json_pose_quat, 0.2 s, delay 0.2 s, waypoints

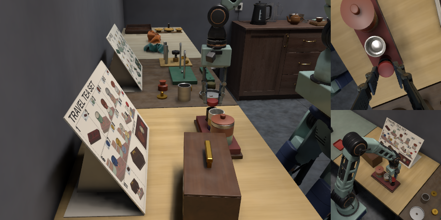R 419 -70 124, 0 0 -100, 98 -17 0, 39. Base. Camera 659 847 518, -7 -90 -43, -100 8 0
{"arm": {"position": [0.419, -0.070, 0.124], "rotation": [0.001, -0.766, -0.643, 0.000], "gripper": 0.039}, "base": [0.000, 0.000, 0.000]}

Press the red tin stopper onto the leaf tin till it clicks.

{"arm": {"position": [0.419, -0.070, 0.118], "rotation": [-0.003, -0.763, -0.646, 0.002], "gripper": 0.031}}
